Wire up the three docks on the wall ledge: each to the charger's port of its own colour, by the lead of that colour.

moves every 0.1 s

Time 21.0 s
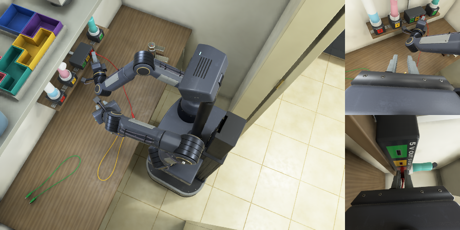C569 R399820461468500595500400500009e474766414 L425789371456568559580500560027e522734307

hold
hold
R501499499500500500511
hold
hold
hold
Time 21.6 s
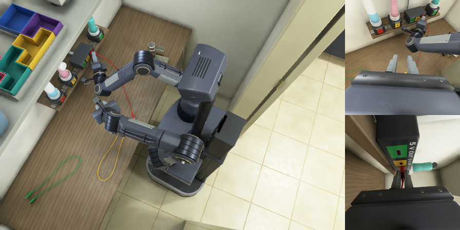C569 R399820461468500595500400500009e475766414 L425789371456568559580500560027e522734307

hold
hold
R502499499 L501500500
R504499493 L501506499500501500500
R506499485 L501513498500502500500
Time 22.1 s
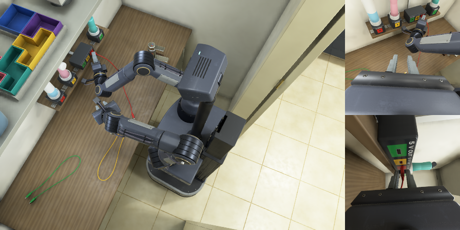C569 R400820459468500595500400500020e475766413 L425791371457568559580500559027e521734307

R512498472499500500500 L501523496501507499500
R520494465497499500500 L501530494501512498500
R530485476494497500500 L500533493501515498500
R540477494490497500500 L500534493501517499500
R544473509488496500500 L502535493501518499500
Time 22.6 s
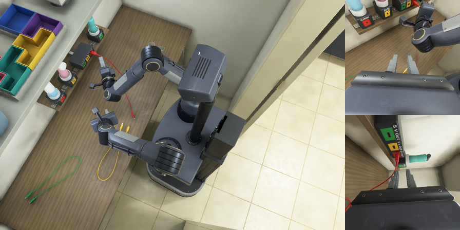C569 R414813449464510593499401510020e485754412 L424807368474568569592496538027e505733297

R545473516487496501500 L502536493500518499500
R545474519486497501500 L502538493500518500500
R545474519485497501500 L503541493499518500500
R544476518484497501500 L505544493499518501500
R544477518484497502500 L506546494498517501500
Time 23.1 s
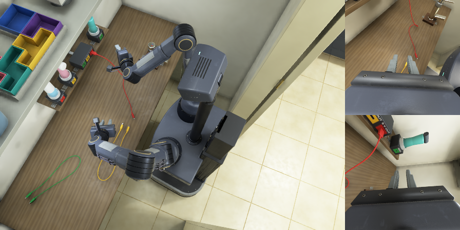C569 R437800458457533584499407536020e519736427 L426829364498568573600496506027e479735293

R544477519484497503500 L507549495497517502500
R545477518483497503500 L509551497497516502500
R545478517482497503500 L511550500496515503500
R545478515483498504500 L513549502495513503500e455527498
R545478515484498504500 L513547505495511503500
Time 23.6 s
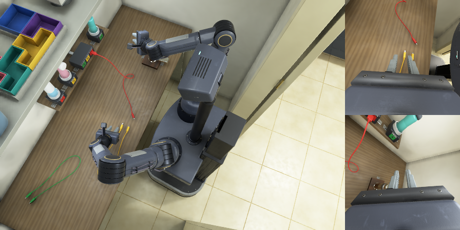C569 R460788468450554568501422563020e561735433 L431856364515573566598499479027e453747290

R541480512486498504500 L512542507496507502500
R532485509491499502500 L509531507497504502500
R521491505 L505518505498502501500
R510495502 L502508502
R504497500500500500500
